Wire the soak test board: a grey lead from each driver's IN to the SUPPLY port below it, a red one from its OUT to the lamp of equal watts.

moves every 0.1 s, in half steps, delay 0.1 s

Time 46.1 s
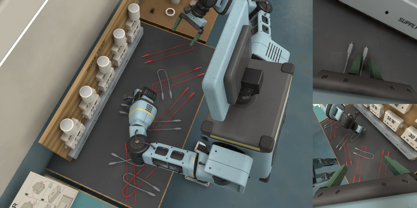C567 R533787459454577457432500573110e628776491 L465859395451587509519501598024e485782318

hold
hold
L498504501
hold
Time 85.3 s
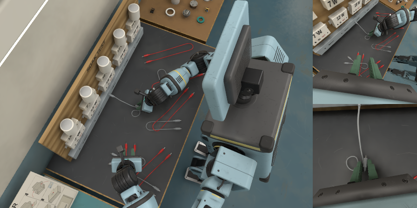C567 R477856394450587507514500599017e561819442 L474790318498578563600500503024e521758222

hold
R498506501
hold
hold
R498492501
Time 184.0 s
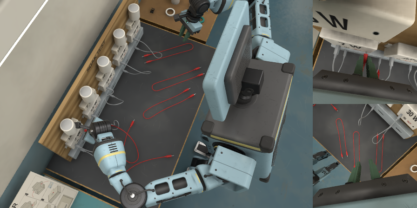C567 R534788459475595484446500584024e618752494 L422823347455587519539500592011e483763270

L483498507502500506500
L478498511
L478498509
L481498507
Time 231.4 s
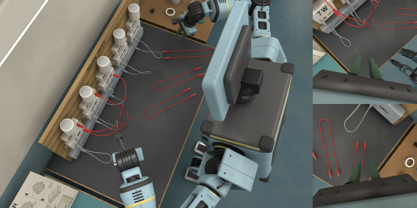C567 R531820483470595501459486590024e624770493 L474789315493596529598500522024e510752231

R463520493486516514500e487540494
R469516497488516513500e493540492
R476518499487516511500e499536492
R481518501489516511500e501534491
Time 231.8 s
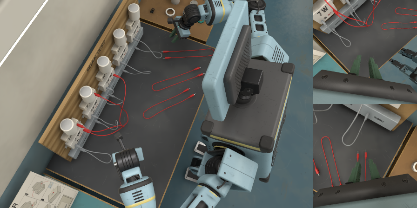C567 R523823481459591496472491595024e622778492 L474788315493596529598500522024e510752231

R484514504490516508500e501530491
R488512502492514507500e501526491
R491512504494510507500e503520492
R495510504493508505500e504516494
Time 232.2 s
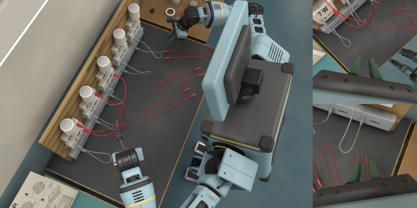C567 R519827482453588495483497599024e622785490 L474788315493596529598500522024e510752231

R497504503
R498504501498504501500
hold
hold
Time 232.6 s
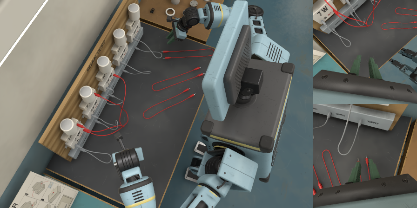C567 R518828483450587494488500599024e622787489 L474788315493596529598500522024e510752231

R501514502
R501532502
R499556503
R497570503500498500500
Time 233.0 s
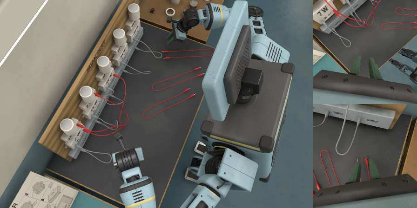C567 R518832483450587494488500599024e623788489 L474788315493596529598500522024e510752231

R500560504
R499540503
R500520500
hold
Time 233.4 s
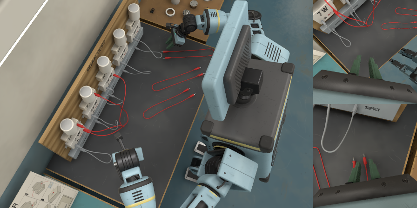C567 R518844484451587494487500599024e622793487 L474788315493596529598500522024e510752231

R500500500
hold
R500502500
R502512499500502500500
R503522497500504500500
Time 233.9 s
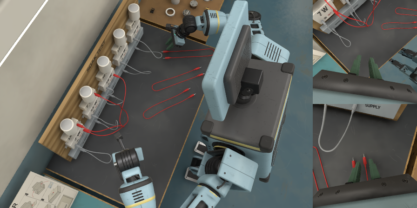C567 R518845484450587494488500599024e622794487 L474788315493596529598500522024e510752231

R505528496500504500500
R503526497500504500500
R502514499
hold
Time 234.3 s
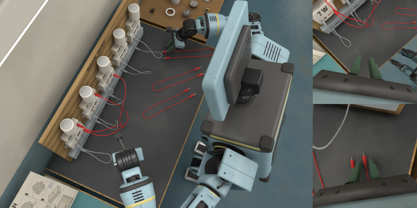C567 R519851483450587495490500600024e623796485 L474788315493596529598500522024e510752231

R500500500
hold
R500502500
R493512498
R488524496501502502500
R488528496
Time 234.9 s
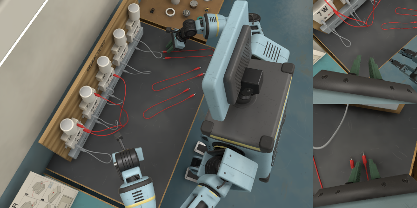C567 R518852483450587495491500600024e622797485 L474788315493596529598500522024e510752231

R491526499
R493514498
hold
hold
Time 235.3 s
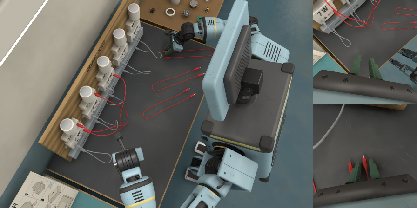C567 R516856482450586496491500600024e621800483 L474788315493596529598500522024e510752231

hold
R498504501500500500476
hold
R497502503
hold
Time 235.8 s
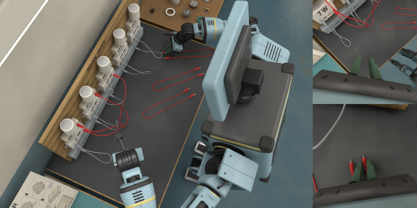C567 R516856482450586496491500600012e620800483 L474788315493596529598500522024e510752231

hold
hold
hold
R501488502
R497470503500502500500
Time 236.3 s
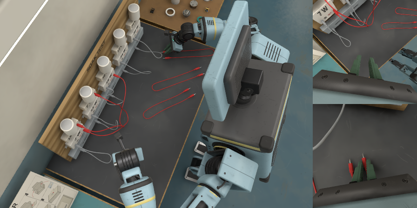C567 R516856482450586496491500600011e620801483 L474788315493596529598500522024e510752231

R485444506500506500500
R474430510500512500500
R456426519500522500500
R439428526500530500500
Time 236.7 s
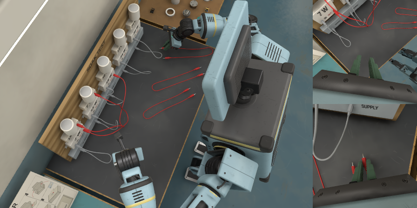C567 R513846484449586498496500600011e618798485 L474788315493596529598500522024e510752231

R432432529500534500500
R430434529502534499500
R430434529502534499500
R437440525502532499500
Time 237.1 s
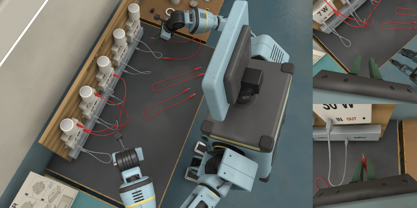C567 R499830490451586510520500598011e602800484 L474788315493596528598500522024e510752231

R453456518500524500500
R469472514501516502500
R486486508
R496496501500502500500
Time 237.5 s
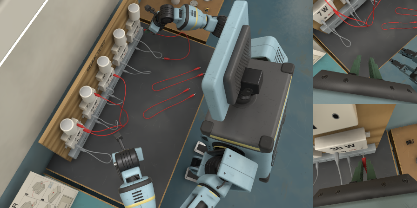C567 R489820494454586519538500592011e587798482 L474788315493596529598500522024e510752231

hold
hold
R493500503500502500500
R483500507
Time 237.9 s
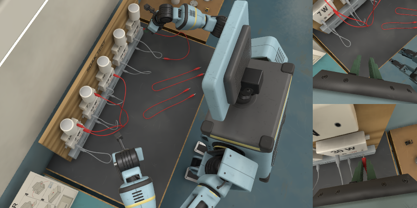C567 R488820494454586519539500592011e586798481 L474788315493596529598500522024e510752231

R479500508502502499500
R479500508
R483498507
R485498506
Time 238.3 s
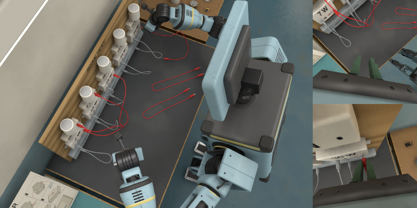C567 R484820496455587521540499591011e582797480 L474788315493596529598500522024e510752231

R489498504
hold
hold
R485498506502500506500
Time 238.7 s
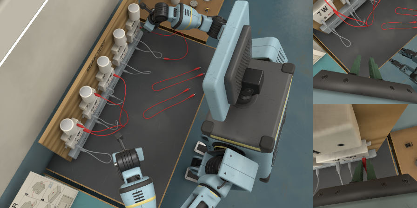C567 R484820496456587520540499591011e581797480 L474788315493596529598500522024e510752231

R478498509
R478498509502500506500
R487498505
R494498502501500504500
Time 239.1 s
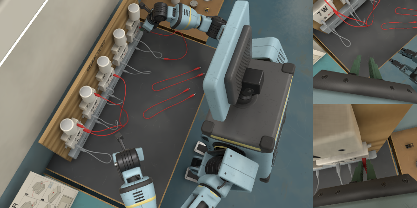C567 R482820497455587520541499591011e579796479 L474788315493596529598500522024e510752231

R504500499
R504500499501500502500
hold
hold
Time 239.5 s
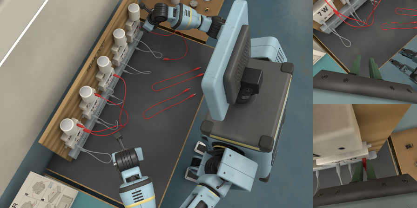C567 R482820497454586521541499591011e581797480 L474788315493596529598500522024e510752231

R504500499500500500513
hold
hold
hold
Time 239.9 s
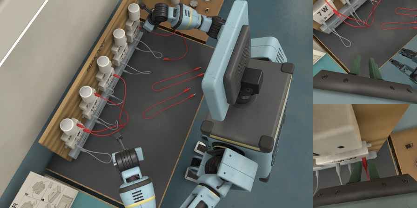C567 R483820497454586521541499591024e581797480 L474788315493596529598500522024e510752231

R504494499
R513482495
R529468487498498501500
R549460477
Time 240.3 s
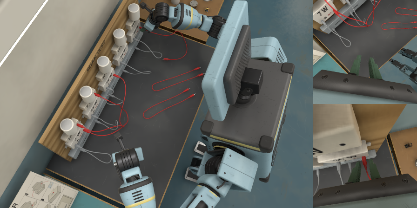C567 R484818496454586521541499591024e582797480 L474788315493596529598500522024e510752231

R564474466500494500500
R571504457501486502500e579502521
R572536453501480504500
R567558452500478504500
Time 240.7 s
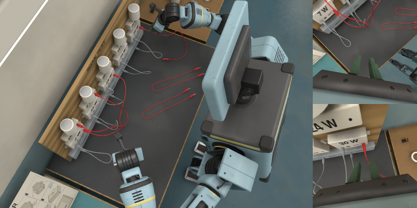C567 R497813489452586519536499593024e594796484 L474788315493596529598500522024e510752231

R565570453500478504500
R564574454500478504500
R560576455500480504500
R556580457500482504500
